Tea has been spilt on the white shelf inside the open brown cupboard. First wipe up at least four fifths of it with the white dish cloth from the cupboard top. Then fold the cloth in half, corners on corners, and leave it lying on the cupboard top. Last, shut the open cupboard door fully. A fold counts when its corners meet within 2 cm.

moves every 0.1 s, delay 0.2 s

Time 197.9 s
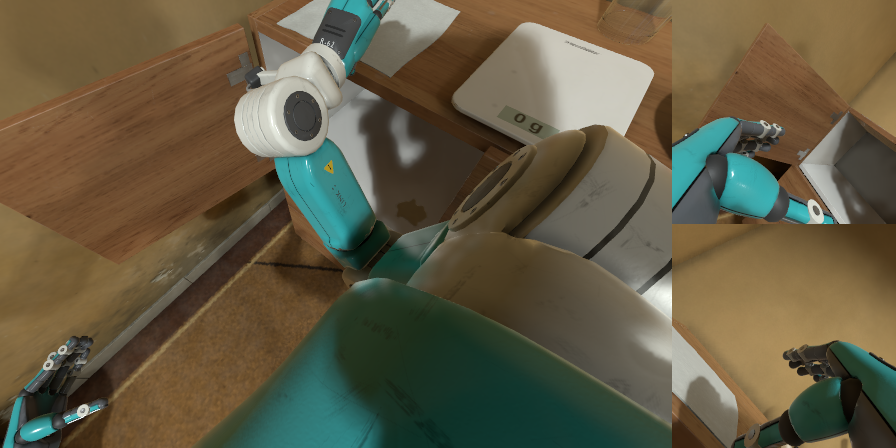C562 R506547334542553574526415546063t510492581i514569582m503570583r492570580l481569568e516583276 L433590251576493565565501424063t510508581i514431582m503430583r492430580l481431568e440563179 E450562

E472416
E468405
E471415
E481444
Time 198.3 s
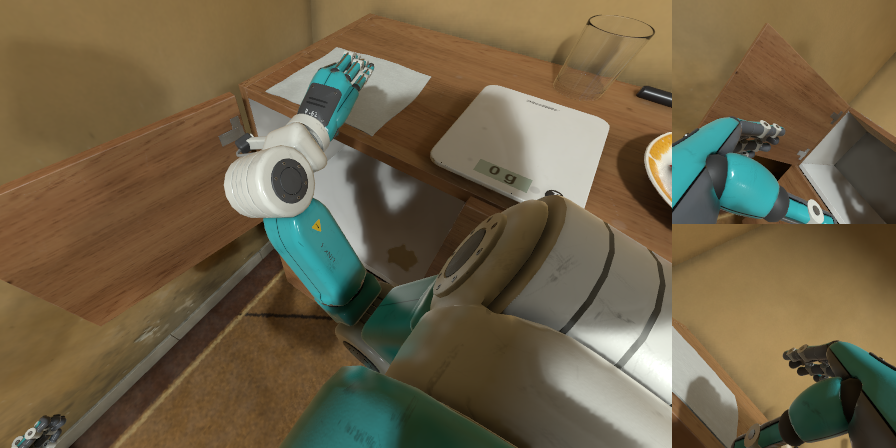C553 R502551330538553576523415548063t510492581i514569582m503570583r492570580l481569568e514587273 L433594244572493569569501428063t510508581i514431582m503430583r492430580l481431568e444567172 E446551

hold
hold
hold
hold
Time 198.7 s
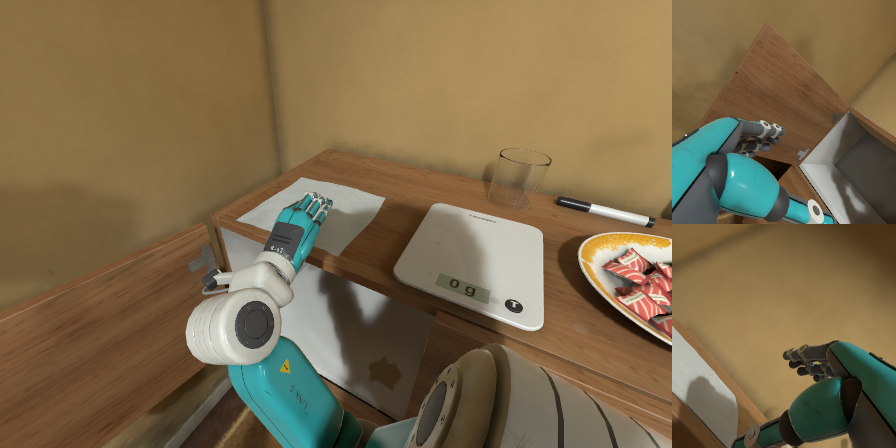C534 R492557329528553580517415550063t510492581i514569582m503570583r492570580l481569568e511593274 L435599235563493577578501437063t510508581i514431582m503430583r492430580l481431568e455573165 E440534

hold
hold
R504506501500501501500t500503501i500497501m500497500r500497500l500498501e506501503
R506513502500503501500t500506501m500498500r500494500l500496502e514501506
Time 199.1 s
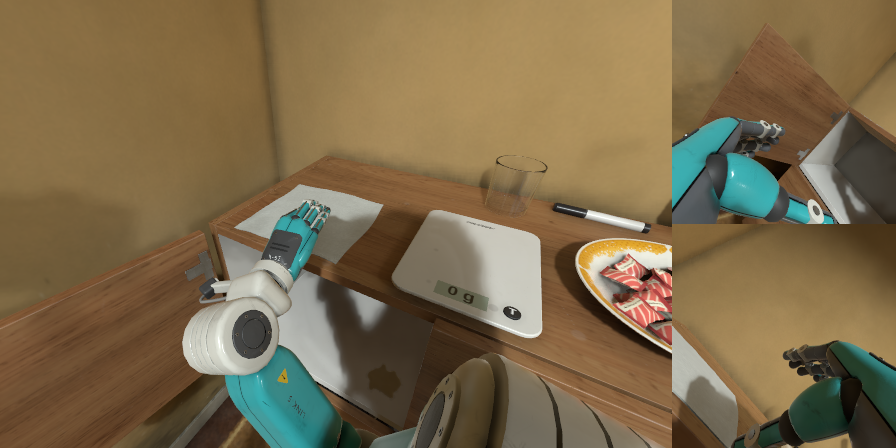C533 R491557329528553580517415550063t510492581i514569582m503570583r492570580l481569568e511593274 L435600234563493578578501437063t510508581i514431582m503430583r492430580l481431568e455573165 E440533

R507516502499503501500t500504501m500496500r500496500l500497502e517501508 L501499500
R507516502499503500500m500499500r500495500l500496502e516500507
R507516503499503500500t500508501i500496501m500497500e512501503
R508515504500503501500t500504500i500496500m500495500r500497500l500497501e510501499
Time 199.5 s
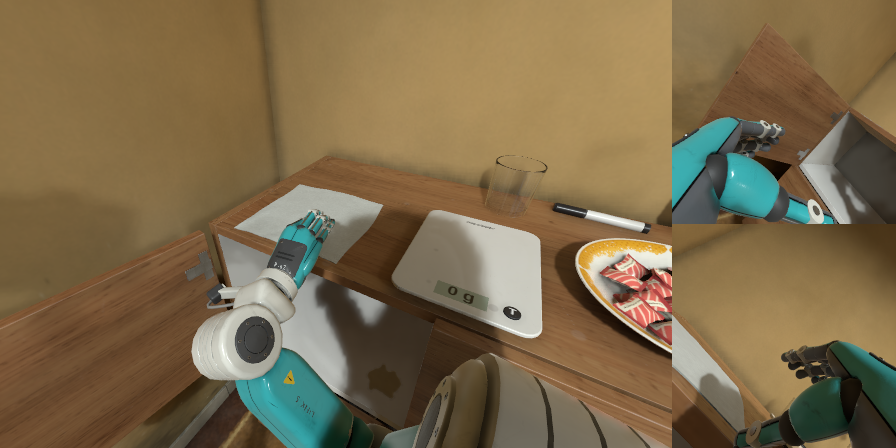C533 R493562330529554579519416550060t510497582i514567583m503567583r492565580l481566569e516594276 L435600234563493578578501437063t510508581i514431582m503430583r492430580l481431568e455573165 E440533

R508514506500502501500r500498500
R509514508i500499499
R509514509i500502500
R509513509t500506500i500498500m500498500r500496500l500497501
